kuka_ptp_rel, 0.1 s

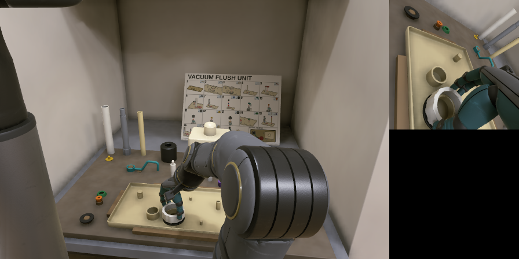R joints -41 -20 -25 138 18 29 -42, 357 131 56, -2 -1 -100, 73 69 -2, 52, tips 12 8 105, 18 72 105, 3 73 105. Torso joints 372. Base. Camera -223 -5 541, 91 12 -40, 13 -99 0

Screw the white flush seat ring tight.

PTP_REL {A1 10.29, A2 -0.68, A3 12.83, A4 -0.50, A5 -6.35, A6 1.80, A7 18.25}
GRIP(37.6)
